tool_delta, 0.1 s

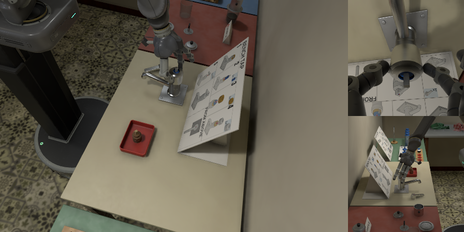R 59 652 629, 32 94 -13, 44 -3 90, 59, tips 0 -42 175, 30 95 176, 0 41 177, -30 95 177. Camera 786, 7 84 54, 100 -8 0

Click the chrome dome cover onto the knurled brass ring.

R500500499500500500516t500492500i500520489m500507500r500520489
